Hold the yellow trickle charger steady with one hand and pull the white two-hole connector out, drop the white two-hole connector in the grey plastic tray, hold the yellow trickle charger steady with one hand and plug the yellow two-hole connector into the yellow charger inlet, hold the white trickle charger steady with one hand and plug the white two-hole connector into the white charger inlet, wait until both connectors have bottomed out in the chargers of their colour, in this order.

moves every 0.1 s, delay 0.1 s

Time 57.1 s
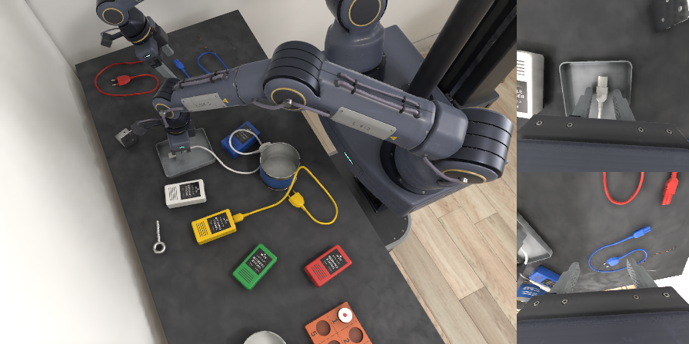C565 R439700421534594507480500598080e482598427 L444726369487599495470501595034e515625352

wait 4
L502499499
hold
hold
L501499499
hold
L501499499500500500466
hold
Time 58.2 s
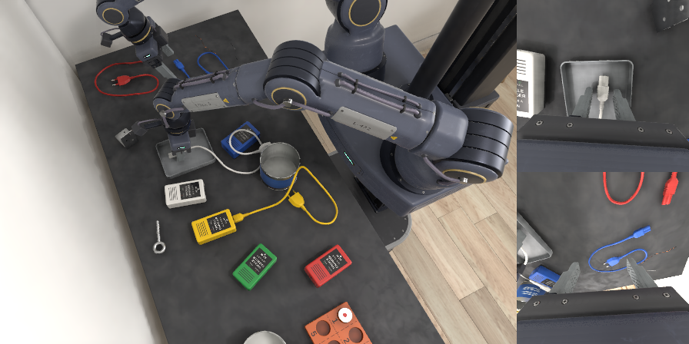C565 R439700421534594507480500598080e482598427 L445726368487599495470501595034e515625352

hold
hold
hold
hold
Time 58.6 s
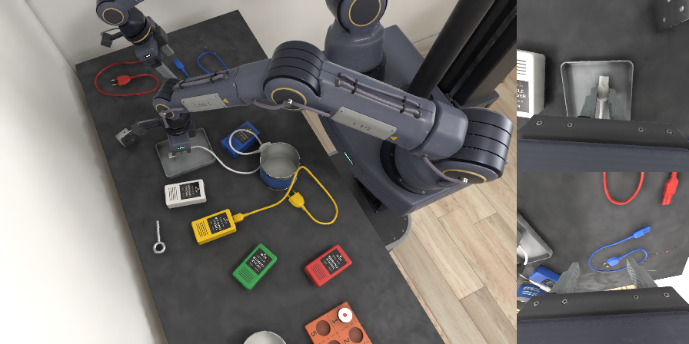C565 R439700421534594507480500598080e482598427 L444726368487599495470501595018e515625352

L502494500
L502485500
L504471499501500501500
L509459498501500503500
L513451498502501505500
